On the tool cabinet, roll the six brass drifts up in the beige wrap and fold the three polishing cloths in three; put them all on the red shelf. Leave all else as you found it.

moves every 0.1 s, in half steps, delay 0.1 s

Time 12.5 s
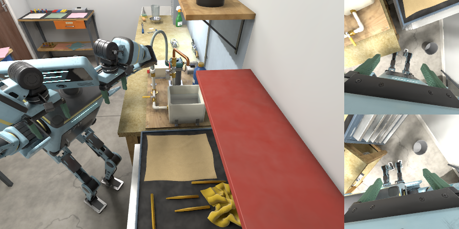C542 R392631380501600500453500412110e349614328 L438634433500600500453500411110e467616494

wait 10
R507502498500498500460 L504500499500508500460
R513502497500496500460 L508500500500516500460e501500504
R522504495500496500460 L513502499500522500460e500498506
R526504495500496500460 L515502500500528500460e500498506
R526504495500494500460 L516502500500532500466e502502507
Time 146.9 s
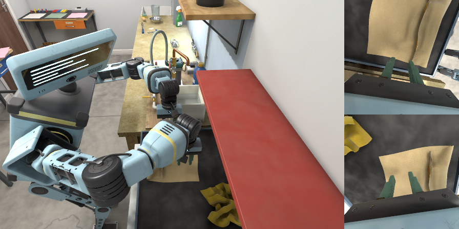C542 R514673370500600500400500493036e460612315 L499671414502598483400501492036e455629486

R511502538500492500500 L500500533499492502500 B500500482
R512500542500492500500 L500500537499492502500 B500500480
R511500544500492500500 L500502539500492500500e495496536 B500500478
R512500547500492500500 L499500541500492500500e491492541 B500500478
R514500547500490500500 L499500541500490500500 B500500478
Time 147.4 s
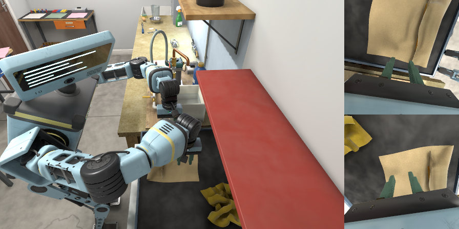C542 R514673370500600500400500493036e458612318 L499671414502598483400500492036e460628489

R512502547500490500500 L499502543500490500500 B500500477
R512502547500492500500 L499502541500492500500 B500500477
R513500545501492498500 L498500539500492500500 B500500479
R512500542501492498500 L499500537502492501500 B500500480
R511500538500492500500 L499500535502492501500 B500500482
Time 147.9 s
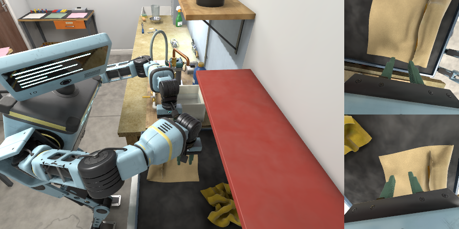C542 R514673370500600500400500493036e455613321 L498671414502598482400500492036e464629492

R510500534500494500500 L501500529500494500500 B500500483
R509500529500494500500 L500500525500494500500 B500500486
R506500522500494500500 L499500520 B500500488
R504500518 L500500516500496500500 B500500491
R503500511500498500500 L501500513 B500500494
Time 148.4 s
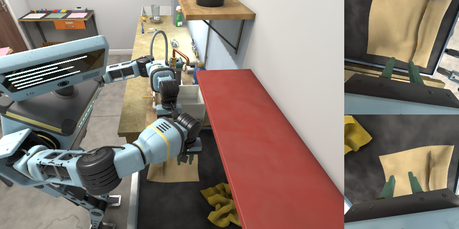C542 R514673370500600499400500493036e453614323 L499671414502599483400501492036e467629493

R502500507
hold
hold
hold
R504502499 L513504499502500501500
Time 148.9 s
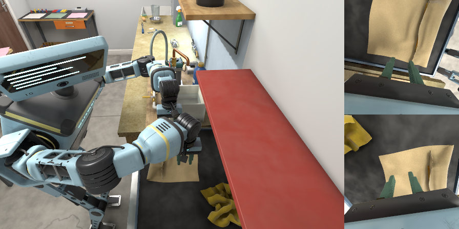C542 R514673370500600499400500493036e453614323 L499670414502598483400501492036e467629493

R510506501 L525508498504500501500
R516510500 L538514498508500500500
R520512501 L545516495510500501500
R521512499 L549516494510500501500
R521514499 L553516495510500501500
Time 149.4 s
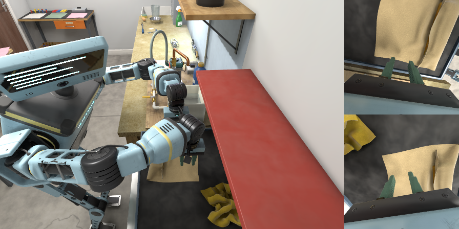C542 R519675371500600499400500493036e455616327 L509674413501599490400500492036e469630484

R521512499 L553518495508502500500
R520512501 L551518495508502500500
R520512501 L547514496509500498500
R516510500502500501500 L538512496509500498500
R512508501 L530510498506500500500
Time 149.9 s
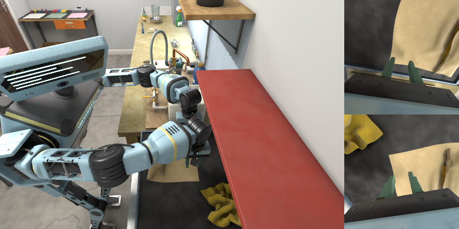C542 R524678371500600500400500493036e458620331 L522678412500600498400500493036e469632469

R508506500 L521508499504500499500
L511504499
R502500501
L500500500500500500500
hold
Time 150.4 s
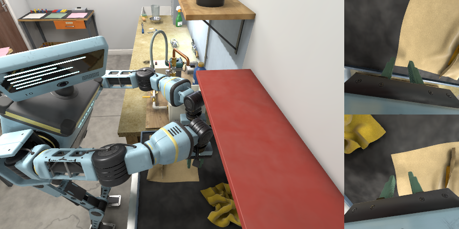C542 R525679371500600500400500493036e458621333 L525679412500600500400500493036e469632465

hold
R501504498 L501506498
R501510496 L501512496
R502518494 L500518494
R503520495 L500520494
R502516494 L501516496
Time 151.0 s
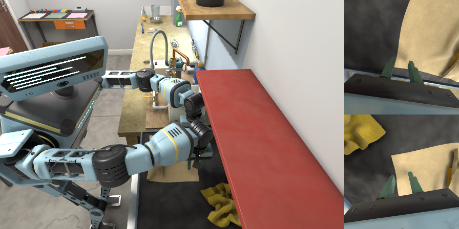C542 R525682370500600500400500493036e458623332 L525682411500600500400500493036e469634464

R501510496 L502510499
L501506498
hold
L500500500
hold
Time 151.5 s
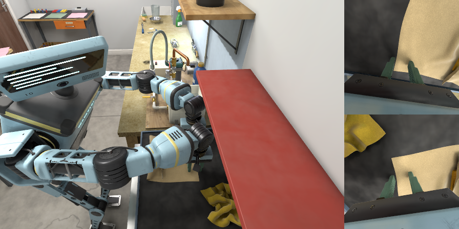C542 R526683369500600500400500493036e458624332 L525684410500600500400500493036e469635463

R500500500
R500504500 L500502500
R500506500 L500506500
R500508500 L500508500
R500506500 L500508500
R500508500 L500506500
L500508500
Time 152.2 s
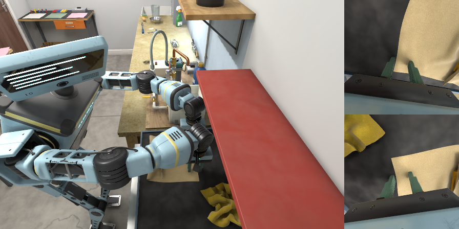C542 R526684369500600500400500493036e458624332 L525685410500600500400500493036e469635463

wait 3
R498508499500500500488 L498508499500500500488
R494508500 L494508500
R494508498 L494508500
R498508499
hold
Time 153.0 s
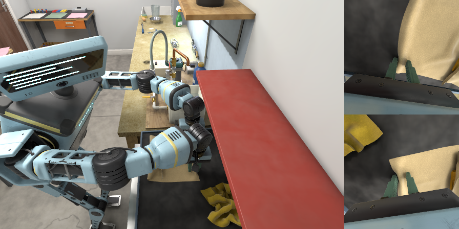C542 R525684369500600500400500493024e458623330 L524685410500600500400500493023e469636465

hold
R496508499500500500490 L498506499500500500490
R492508500500500500490 L492508498
R492508500499500502490 L492508500
R496508499499500502497 L496508499502500501497
hold
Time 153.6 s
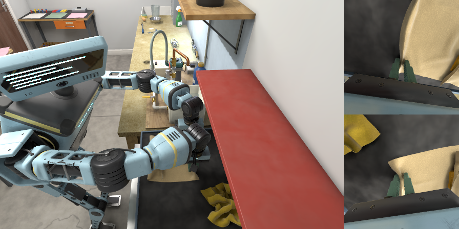C542 R523684369500600500400500493011e458623329 L522685410500600500400500493010e469636466

L502508501500500500500
hold
hold
R498508499500500500495 L498508499500500500495
R494508498500500500495 L494508498500500500495
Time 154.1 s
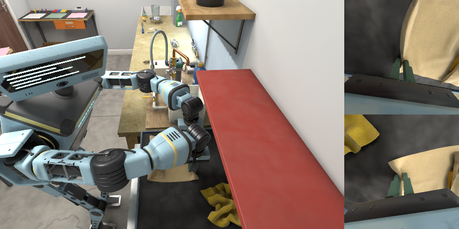C542 R523684369500600500400500493006e458623329 L522685410500600500400500493004e469636466

R492508498 L494508500
hold
hold
R498508499499500502490
hold
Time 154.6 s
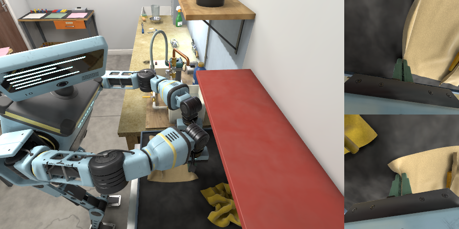C542 R522684369500600500400500493005e457622328 L521685410501600500400501493002e470636467

hold
hold
L500508500
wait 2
R498498499 L496498501
R496488499498498499500 L492486500
R490474497 L487472501502500501500
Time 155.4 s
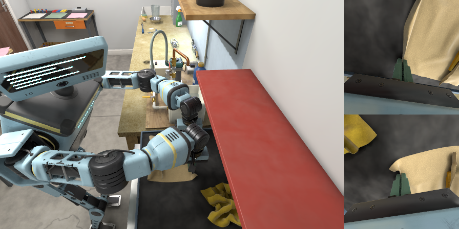C542 R522684369500600500400500493002e457622327 L520685410500600500400500493002e470635468

R484464498 L482466499
R476464498 L473466499
R472466497 L471466499
R468468498 L469468500
R466470497 L465470499499500502500
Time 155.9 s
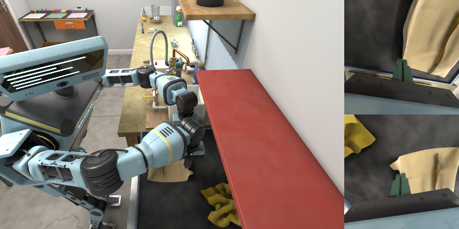C542 R516674368500600500400500492002e453615322 L514675410500600500400500493002e469631472

R462474496 L461474498
R462476496 L461476498e497482518
R459480497499500502500 L459480497
R457482497 L457482497501500502500
R455486496498500506500 L455486496500500506500
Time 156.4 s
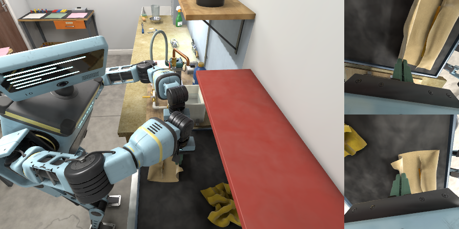C542 R505668368500600500400500493002e448610315 L504669409500600500400500493002e469627476

R453488496500500508500e484484483 L453490496500500508500
R453494496500500508500 L453494498500500508500
R453498496500500508500 L453496498500500508500
R453500496500500508500 L453500498500500508500
R455506496499500510500 L453506498500500508500e499500512
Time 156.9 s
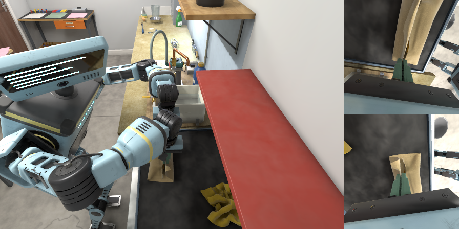C542 R493666367494600499400494493002e444608309 L491667408493600500400493493002e469628479

R457510497497500510500 L453510498499500510500
R457514497497500510500 L453514498499500512500
R460516496499500512500 L455518496499500512500
R460518496499500512500 L455518496499500510500
R460520496499500510500 L457520497499500510500
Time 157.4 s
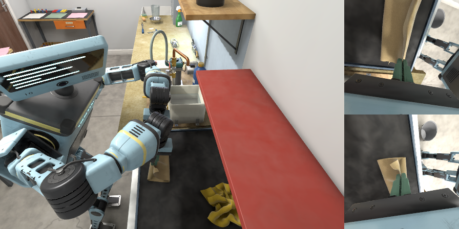C542 R481669366484599498402484493002e442609306 L478670407484599499402484493002e469631481

R457522497499500510500 L457522499499500512500
R457524497499500512500e496506491 L457524499501500513500
R460524496499500512500e496504493 L459524497501500513500
R468522496500500508500 L466522497
R474520497 L473520499e500508508
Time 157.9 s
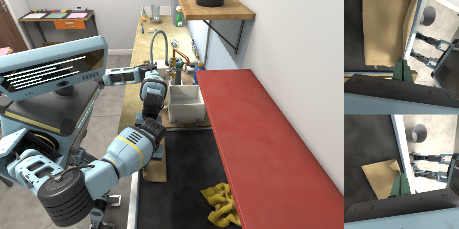C542 R470676365475597498403475493002e441611303 L467676406474597499404474493002e470636482

R480514499 L481516501e499500504
R485512500 L485512500
R492506498
hold
hold
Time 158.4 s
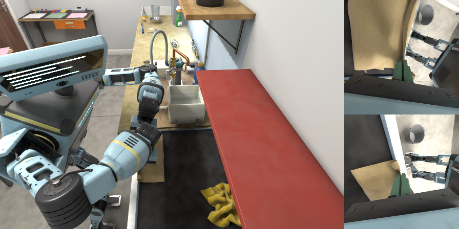C542 R466679365474597498404474493002e440611301 L463680406474597499404474493002e470637483

R500500500
R500500500500500500526 L498500501500500500526
R496500499 L494500500
R490500499 L490500499
R485500500 L486500498
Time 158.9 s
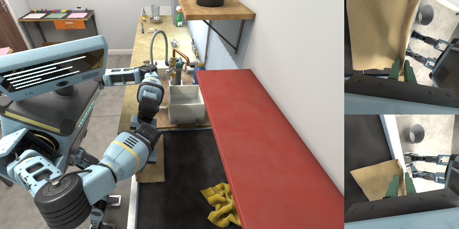C542 R465679365474597498404474493028e440611301 L462679406474597499404474493027e470637483

R486500498 L486500498
hold
L498500499
hold
hold
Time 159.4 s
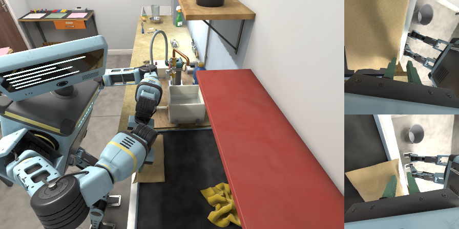C542 R463679364474597498404474493028e439611300 L460679406474597499404474493028e470637483

hold
hold
hold
R501484502500500500540 L502484499
R505468503498500499540 L502466501
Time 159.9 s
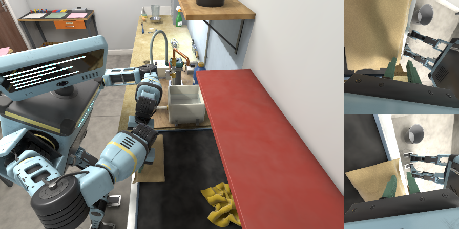C542 R463679364474597498404474493028e439611300 L460679406474596499404474493028e470636483

R516462508500500494540 L494456507500500494500
R526468517501500488531 L484456514501500488500
R539478525501500482500 L473462522501500482500
R546490531502500476500 L466468528500500475500
R544496530502500476500 L466474528502500476500
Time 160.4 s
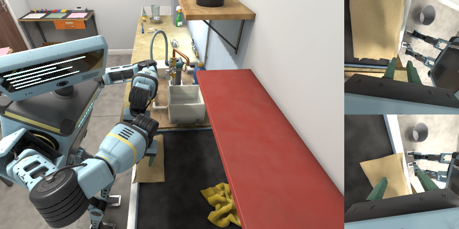C542 R470670369485599498401485493080e440607304 L456668409485599499401485493028e468628486

R539498525501500480500e505486520 L471478523501500482500
R530498518502500486500 L479484517502500486500e493472513
R522498512501500490500 L484488514501500490500e492474506
R511498507
R503502503501500498500
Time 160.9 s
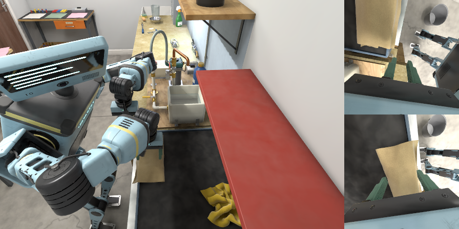C542 R478670374499600499400499493080e441605308 L449663415500600500400500493028e466621489

hold
hold
R499500498
B500500501
R499500496 B500500503
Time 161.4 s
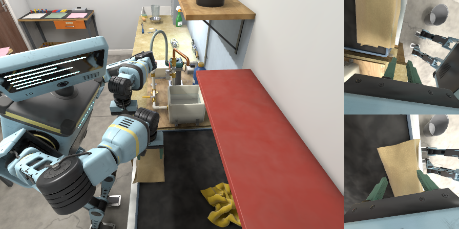C542 R478670374500600500400500493080e441605308 L449664415500600500400500493028e466621489

R498500493500502500500 B500500504
R497500489 B500500506
R495500486500504500500 B500500508
R494500484500504500500 B500500510
R493500481500504500500 B500500511
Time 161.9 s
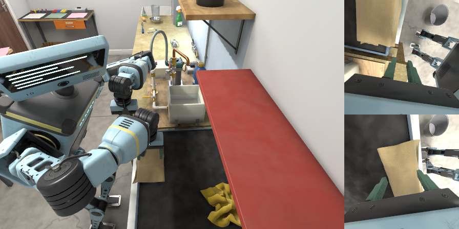C542 R478670374500600500400500493080e442605307 L449664416500600500400500491028e464621492

R493500480500506500500 B500500513
R492500477500506500500 B500500515
R492500475498506499500 B500500516
R491500473498508499500 B500500517
R489500472500508500500 B500500519
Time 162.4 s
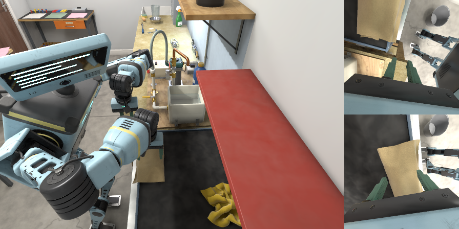C542 R479670374500600499400500493080e445606305 L449664421500600499401500485028e460621497

R487500470500508500500 B500500520
R488500468500508500500 B500500521
R488500466500508500500 B500500521
R486500465500510500500e477502471 B500500522
R486498465500510500500e475500471 B500500523
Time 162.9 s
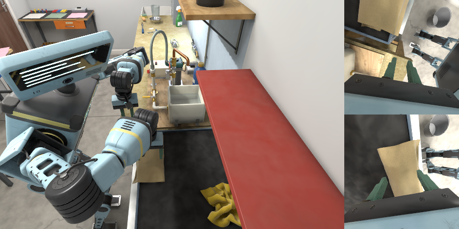C542 R478670374500600500400500493080e448607303 L448664427500600499403500478028e453621504

R486500465500510500500e475504469 B500500524
R485500463499510502500e475506469 B500500524
R486500461499508502500 B500500524
R486500461500508500500 B500500524
R487500463498510499500 B500500524
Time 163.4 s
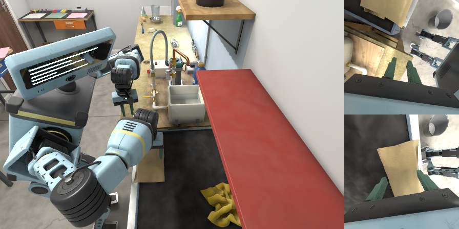C542 R478670374500600500400500493080e451609302 L447664435500600499405499469028e444621512

R486500465498510499500 B500500524
R486500465500510500500 B500500524
R487500463500510500500 B500500523
R487500463500508500500 B500500522
R486500465500508500500 B500500522
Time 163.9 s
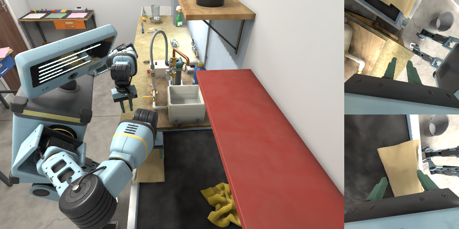C542 R478670374500600500400500493080e455614300 L444664442500600499408500460028e435621518

R487500470500508500500 B500500521
R489500470500508500500 B500500520
R491500471500508500500 B500500518
R491500473498508501500 B500500517
R490500475498506501500 B500500516
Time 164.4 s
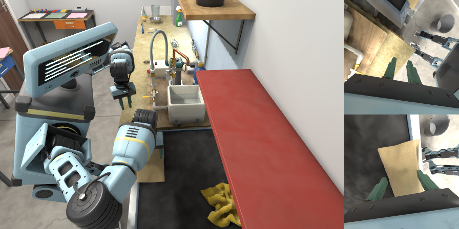C542 R478670374500600500400500493080e457619300 L442664448500600499411500453028e427621523

R491500479500506500500 B500500515
R493500481 B500500514
R493500481500504500500 B500500512
R494500484500504500500 B500500510
R497500489500504500500 B500500508
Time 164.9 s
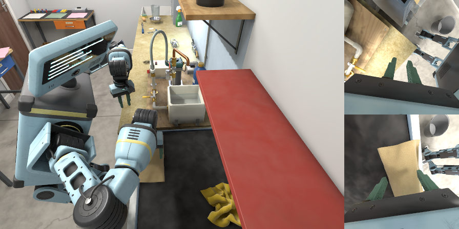C542 R478670374500600500400500493080e459622300 L440664451500600499414500449028e422621526

R496500491 B500500506
R498500493500502500500 B500500504
R499500496 B500500503
Re498494501
hold
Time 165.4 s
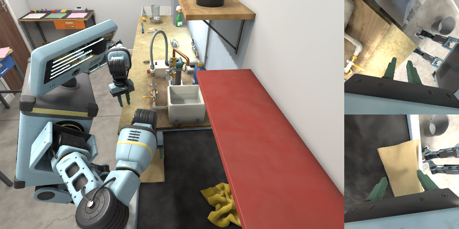C542 R479670374500600500400500493080e460623300 L439664453500600499415500447028e420621527

hold
hold
R500502500 L500502500
Re500494500 Le498496501
R500502500e498484499 L500502500e496492501
R500502500e498476499 L500502500e495484503
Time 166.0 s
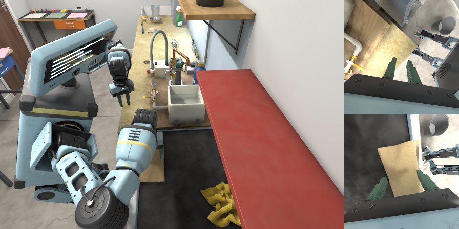C542 R479670374500600500400500493080e459621300 L439664453500600499415500447028e420620527

Re498472499 Le493484502
Re496464501 Le490478499
Re498460501 Le488476499
Re497458503 Le486476498
Re497456503 Le486474498
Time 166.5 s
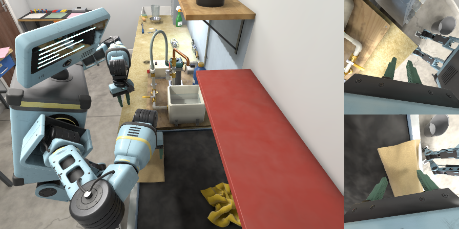C542 R479670374500600500400500493080e458611300 L439664453500600500415500447028e417614526

R498502499e497460505 L500502500e486476498
R498498499e497466503 L500498500e486478496
Re497472503 Le486480496
R500498500 L500498500
hold
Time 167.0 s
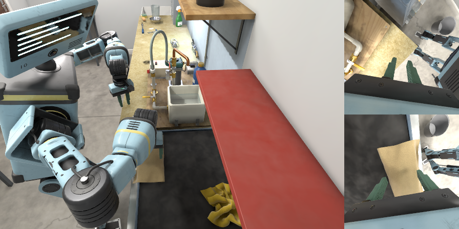C542 R478670374500600500400500493080e458603301 L439664453500600500415500447028e413609526

R500500500 L500500500
hold
hold
R502502509500500500505
R505506520
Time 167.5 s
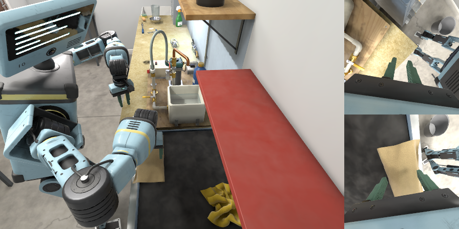C542 R479670374500600500400500493080e458603302 L439664453500600499415500447028e414609526

R508508531e525496529 Le498500499
R510512540500500500497e531504533
R512514542e532506535
R510514540
R508508531
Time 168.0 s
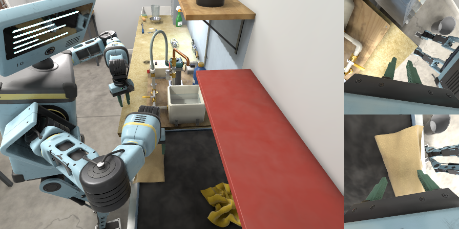C542 R481673384500600499400500493082e466603311 L439664453500600499415499447028e413609526

R505504520502500499500
hold
hold
R500500500
hold
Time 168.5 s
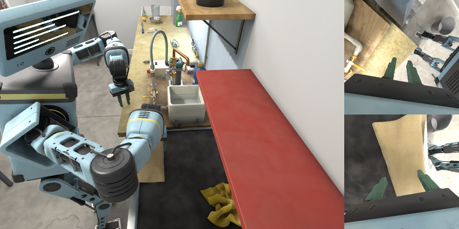C542 R482674388500600500400500493082e468603313 L439664453500600499415500447028e413609526

hold
R502504501
R504508501
R504514499
R504516499
R504518499
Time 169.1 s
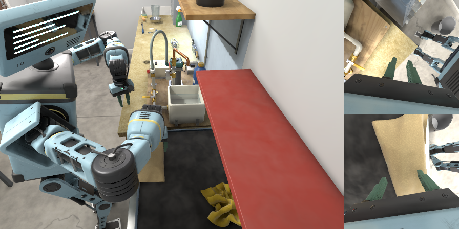C542 R483677388500600500400500493082e468604314 L439664453500600499415500447028e413609526

R504520501
R502520501
R500520500
R500518500
R500514500
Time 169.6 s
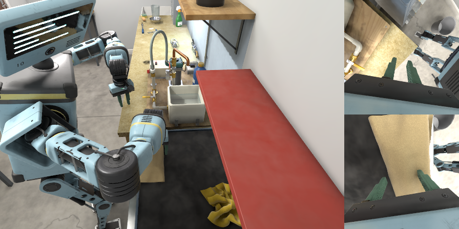C542 R483682388500600500400500493082e469606315 L439664453500600499415500447028e413609526

R500510500
R500508500
hold
hold
hold
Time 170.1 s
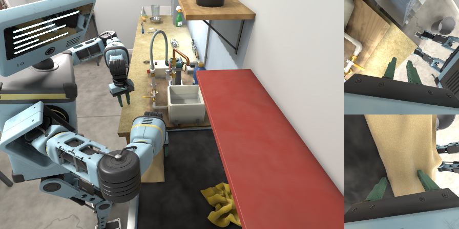C542 R483684388500600500400500493082e470607315 L439664453500600499415500447028e413609526

hold
hold
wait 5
R506500502500500500485
R512500501
hold
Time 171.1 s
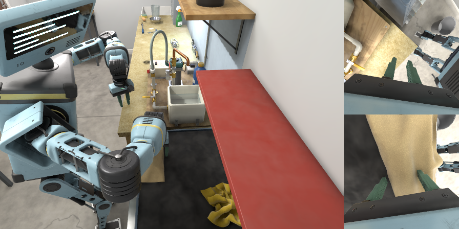C542 R485684388500600500400500493067e470607315 L439664453500600499415500447028e413609526

hold
hold
hold
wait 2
R508502500500500500486
R512502501
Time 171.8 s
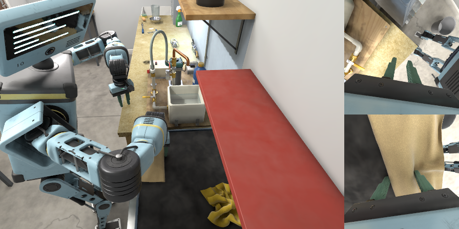C542 R485684388500600500400500493067e470607315 L439664453500600499415500447028e413609526

R510500501
hold
hold
R500500500
hold
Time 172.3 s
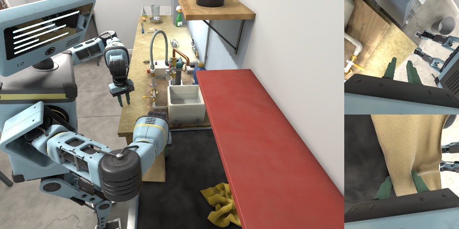C542 R487684388500600500400500493053e470607316 L439664453500600499415500447028e413609526

hold
R506500500500500500490
R512500501500500500490
R510500501500500500490
R504502501500500500492
hold
